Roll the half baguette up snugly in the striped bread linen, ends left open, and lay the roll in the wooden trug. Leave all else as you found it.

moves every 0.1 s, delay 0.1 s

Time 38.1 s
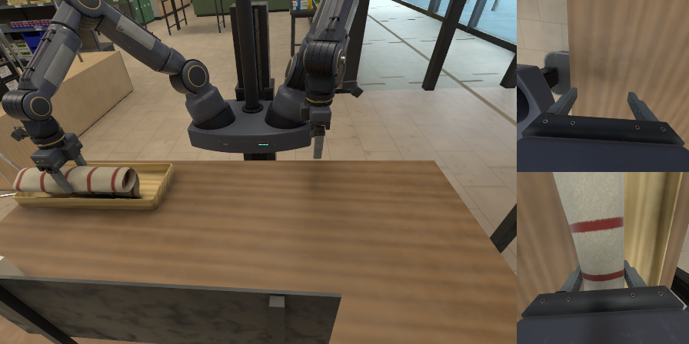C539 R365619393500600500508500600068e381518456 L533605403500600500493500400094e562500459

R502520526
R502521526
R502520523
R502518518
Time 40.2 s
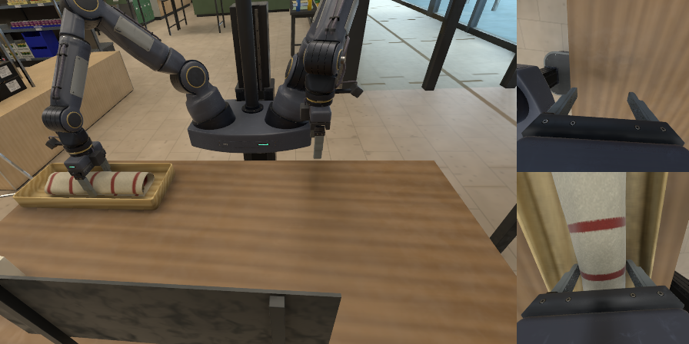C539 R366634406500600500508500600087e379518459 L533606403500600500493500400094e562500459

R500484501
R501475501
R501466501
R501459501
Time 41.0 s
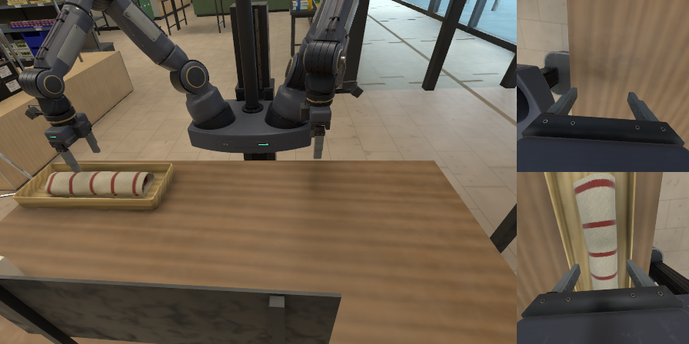C539 R366607407500600500508500600094e389508470 L533605403500600500493500400094e562500459

R501485501
hold
R500498501
hold
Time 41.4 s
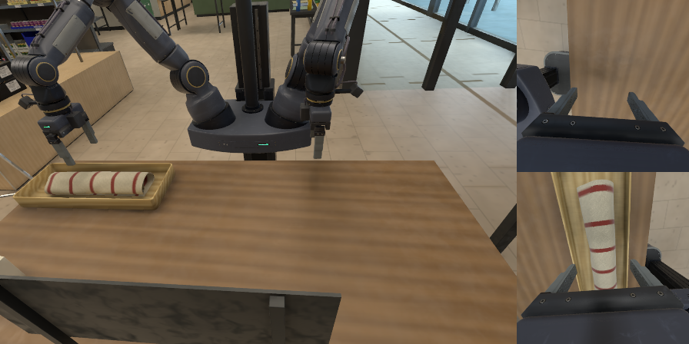C539 R366603406500600500508500600101e390507471 L533606403500600500493500400094e562500459

hold
hold
hold
hold
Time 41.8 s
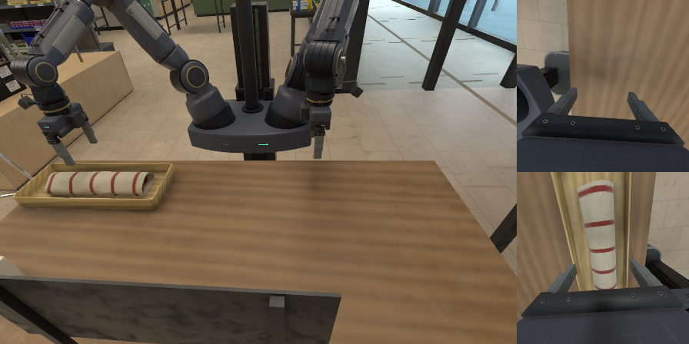C539 R366603407500600500508500600101e390507471 L533606403500600500493500400094e562500459

hold
R500500501
hold
hold
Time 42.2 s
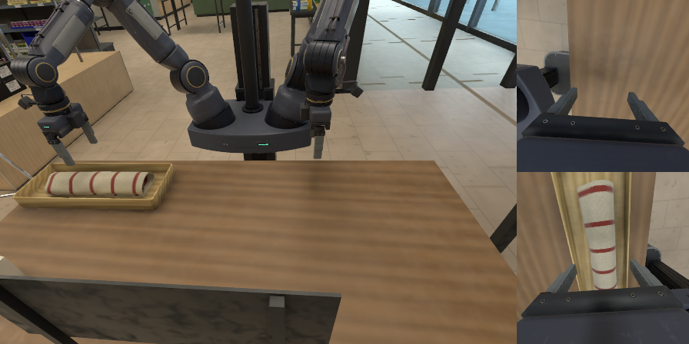C539 R366603407500600500508500600101e390507471 L533606403500600500493500400094e562500459

hold
hold
hold
hold
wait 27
done
